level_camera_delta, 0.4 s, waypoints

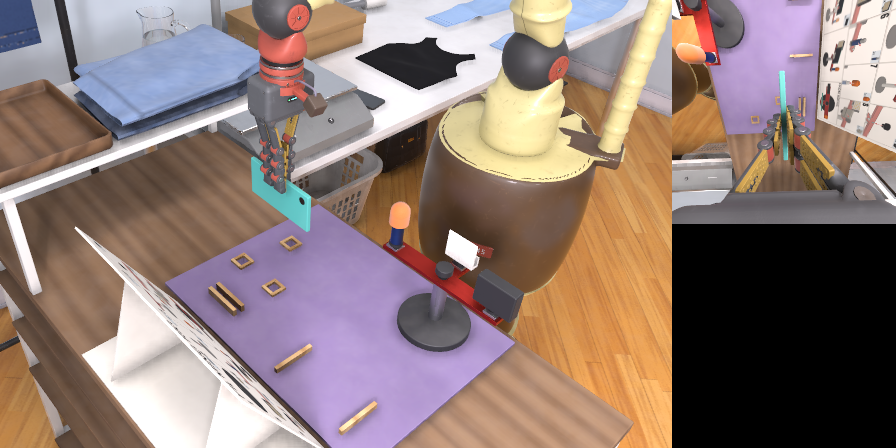R -59 619 892, -1 100 0, -73 -1 -68, 7. Camera 1741, 3 62 78, 100 -5 0

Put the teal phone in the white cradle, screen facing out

R646486498500500499493
